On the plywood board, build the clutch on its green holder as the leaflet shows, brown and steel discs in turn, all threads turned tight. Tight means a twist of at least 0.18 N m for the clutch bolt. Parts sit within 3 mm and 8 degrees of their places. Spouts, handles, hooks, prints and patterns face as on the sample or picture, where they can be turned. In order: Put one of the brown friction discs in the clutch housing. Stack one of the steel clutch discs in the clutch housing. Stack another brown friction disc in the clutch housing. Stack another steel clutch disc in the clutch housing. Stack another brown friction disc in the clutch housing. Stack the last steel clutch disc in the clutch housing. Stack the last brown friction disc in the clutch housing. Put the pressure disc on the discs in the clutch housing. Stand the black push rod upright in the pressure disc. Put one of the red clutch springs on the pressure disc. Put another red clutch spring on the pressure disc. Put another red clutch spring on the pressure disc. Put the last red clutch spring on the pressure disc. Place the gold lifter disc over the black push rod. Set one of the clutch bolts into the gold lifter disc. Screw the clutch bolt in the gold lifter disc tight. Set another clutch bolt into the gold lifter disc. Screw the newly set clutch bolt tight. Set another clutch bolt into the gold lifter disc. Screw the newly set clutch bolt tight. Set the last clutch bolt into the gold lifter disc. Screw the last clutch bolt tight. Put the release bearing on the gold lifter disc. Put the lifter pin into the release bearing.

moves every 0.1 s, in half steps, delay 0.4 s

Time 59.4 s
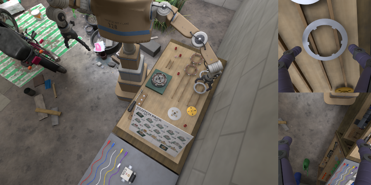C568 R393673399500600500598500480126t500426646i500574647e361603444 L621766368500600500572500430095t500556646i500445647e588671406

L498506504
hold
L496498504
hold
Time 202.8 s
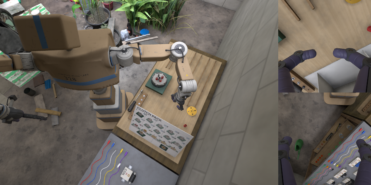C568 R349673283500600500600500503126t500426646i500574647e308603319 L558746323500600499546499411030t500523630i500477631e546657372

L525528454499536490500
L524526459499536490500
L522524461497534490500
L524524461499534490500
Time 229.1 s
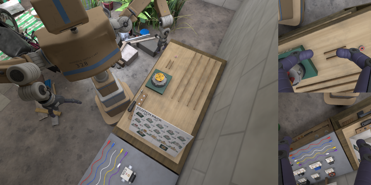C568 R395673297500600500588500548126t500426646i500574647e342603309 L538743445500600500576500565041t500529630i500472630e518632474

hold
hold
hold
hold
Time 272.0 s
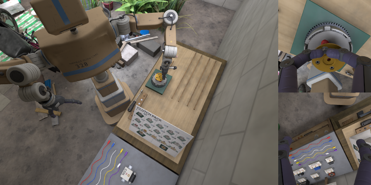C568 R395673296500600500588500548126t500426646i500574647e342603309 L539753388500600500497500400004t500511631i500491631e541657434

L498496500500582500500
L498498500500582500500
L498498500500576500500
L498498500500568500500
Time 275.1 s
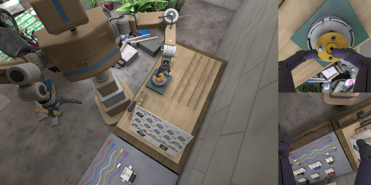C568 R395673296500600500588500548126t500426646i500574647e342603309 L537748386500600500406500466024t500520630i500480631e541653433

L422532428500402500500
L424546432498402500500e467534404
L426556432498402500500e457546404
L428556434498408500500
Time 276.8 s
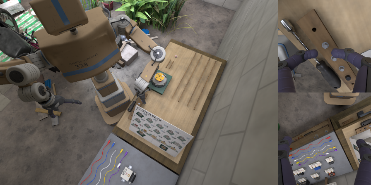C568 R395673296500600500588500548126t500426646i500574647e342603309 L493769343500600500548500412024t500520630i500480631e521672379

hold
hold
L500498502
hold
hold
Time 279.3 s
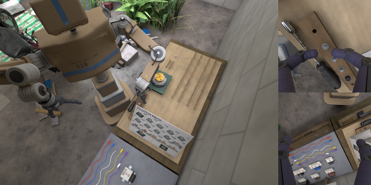C568 R395673296500600500588500548126t500426646i500574647e342603309 L494769343500600500548500412024t500520630i500480631e521672380

L500484502
L498494502
L498506504
L498508504
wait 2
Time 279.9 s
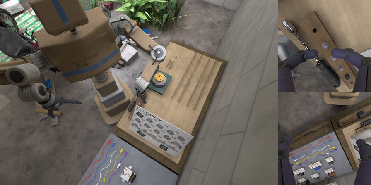C568 R395673296500600500588500548126t500426646i500574647e342603309 L494768343500600500548500412024t500520630i500480631e522671380

hold
L500510500
L500520500
L500522502
L498518502
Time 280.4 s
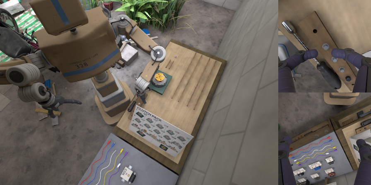C568 R395673296500600500588500548126t500426646i500574647e342603309 L493769344500600500548500412024t500520630i500480631e521672380

L498510502498498500500
hold
hold
hold
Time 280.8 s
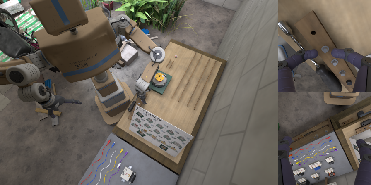C568 R395673296500600500588500548126t500426646i500574647e342603309 L494773343500600500548501412024t500520630i500480631e520674380

Lt500494500i500505500
hold
L500496502i500505500
Lt500497500i500505500
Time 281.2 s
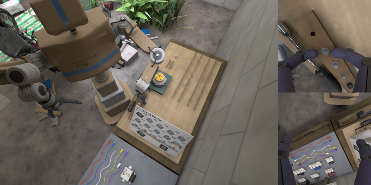C568 R395673296500600500588500548126t500426646i500574647e342603309 L494774343499600500549500413023t500520630i500480631e520675380

Lt500498500i500505500
Lt500497500i500505500
Lt500501500i500501500
Lt500499498i500504497
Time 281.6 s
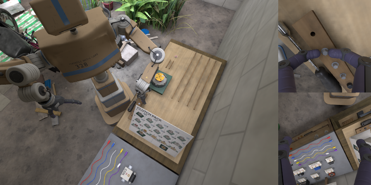C568 R395673296500600500588500548126t500426646i500574647e342603309 L494774343499600500549500413013t500515630i500485631e520675380

Lt500497497i500507495
Lt500495496i500509494
Li500508496
Lt500493497i500509496
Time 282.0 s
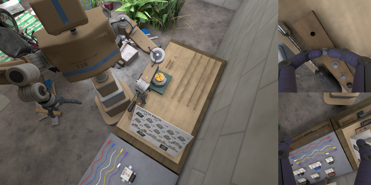C568 R395673296500600500588500548126t500426646i500574647e342603309 L494774343499600500549500413010t500514631i500488632e520675380

hold
Lt500494497i500509495
hold
L498490502
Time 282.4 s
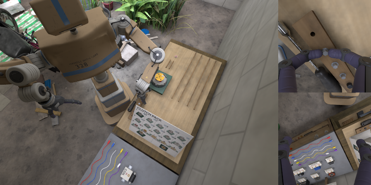C568 R395673296500600500588500548126t500426646i500574647e342603309 L494774343499600500549500413010t500514630i500488630e520675380

L498478502
L502460506500490500500
L511442513500470500500
L520440527502444500500
L528452538502418500500e532478536
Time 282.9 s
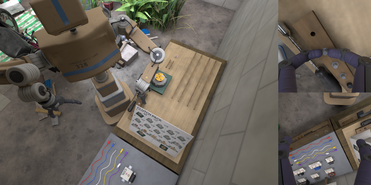C568 R395673296500600500588500548126t500426646i500574647e342603309 L494774343499600500549500413009t500514630i500488631e520675380

L533466544500402500500e532472538
L533472544500394500500e530476540
L528476540502396500500e524478535
L528476540502396500500e522476535
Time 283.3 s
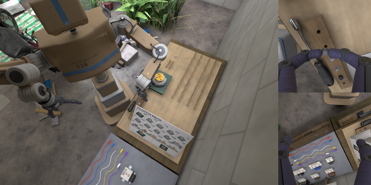C568 R395673296500600500588500548126t500426646i500574647e342603309 L496764346500600499566500425009t500514630i500488631e525670383

L528478538500398500500
L526478537500396500500e520486541
L526480537500394500500e516482535
L526478537502396500500e516480537
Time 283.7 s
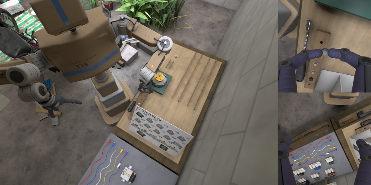C568 R395673296500600500588500548126t500426646i500574647e342603309 L502758354500600499599500487009t500514630i500488631e531665392

L526480537502398502500e514488539
L526478535500398500500e512482537
L526478537500398500500e512478541
L526478539500396500500
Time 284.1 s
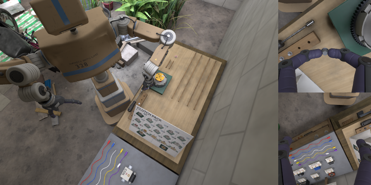C568 R395673296500600500588500548126t500426646i500574647e342603309 L508755361500600499587500550009t500514630i500488631e536661401

L528478540500396500500
L530476540502396500500e509480548
L535482546502398500500e505480550
L537492548500402500500
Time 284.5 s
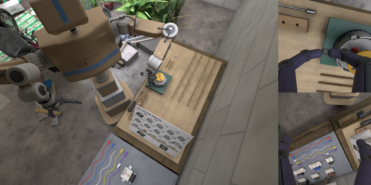C568 R395673296500600500588500548126t500426646i500574647e342603309 L514750368500600500531500595009t500514630i500488631e539657410

L533504546500418498500
L522514533500452498500
L509516518502478500500
L500508506
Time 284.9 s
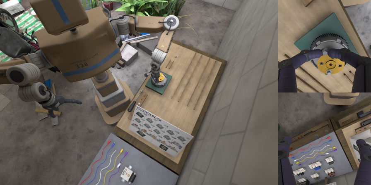C568 R395673296500600500588500548126t500426646i500574647e342603309 L521746378500600500450500586009t500514630i500488631e541654421

hold
hold
L498496502
L498500502i500510494
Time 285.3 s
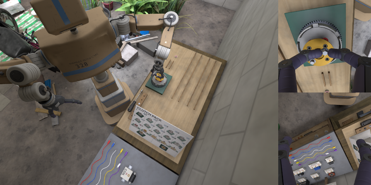C568 R395673296500600500588500548126t500426646i500574647e342603309 L527749385500600500419500559009t500514630i500488631e541656430

L496506500
L496508500498502500500
L496506500
L496504502500502498500
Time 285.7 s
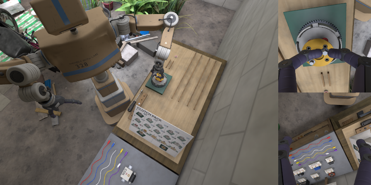C568 R395673296500600500588500548126t500426646i500574647e342603309 L527749385500600501419499559009t500514630i500488631e541656430

L496504500
L498504500500500500500
L498504500
L498502502
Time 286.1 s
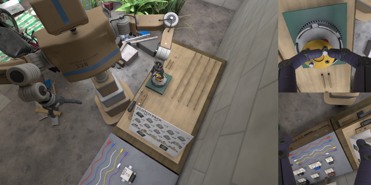C568 R395673296500600500588500548126t500426646i500574647e342603309 L527751385500600500420500560009t500514630i500488631e541657430

hold
L498498500
hold
hold
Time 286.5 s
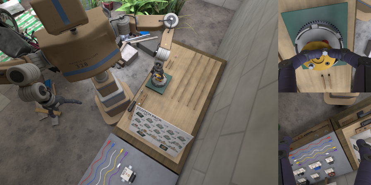C568 R395673296500600500588500548126t500426646i500574647e342603309 L527753384500600500420500560009t500514630i500488631e541658429

L498498500500550500500t500492495i500514491
L498498500500600500500t500491495i500515490
L498498500500622500500t500490495i500516490e502490494
L498498500500622500500
L498498500500624500500
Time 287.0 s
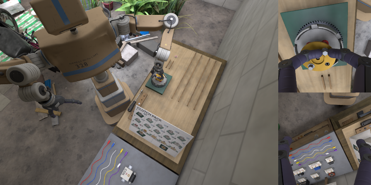C568 R395673296500600500588500548126t500426646i500574647e342603309 L527753384500600500420500560009t500514630i500488631e541658429

L498498500498622500500
L498496500498622500500
L498496500500624500500e500490492
L498496500500626500500
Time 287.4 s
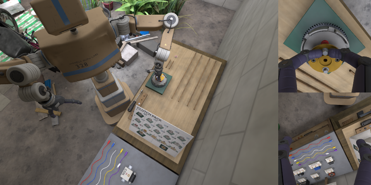C568 R395673296500600500588500548126t500426646i500574647e342603309 L527753384500600500475500597009t500514630i500488631e541657428

L498496500500624500500
L498496500498622500500
L498496500498624500500
L498496500500624500500e502494494
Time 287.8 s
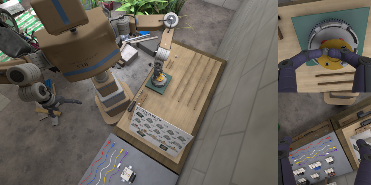C568 R395673296500600500588500548126t500426646i500574647e342603309 L526753385500600500559500581009t500514630i500488631e541656428

L498496500500624498500
L498496500500624498500
L498496500500624500500
L498496500500624500500
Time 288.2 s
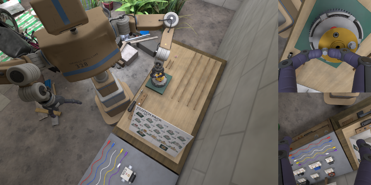C568 R395673296500600500588500548126t500426646i500574647e342603309 L527753385499600500600501494009t500514631i500488631e541656429

L498496500500624500500
L498496500500624500500
L498496500500624500500
L500496500500624500500
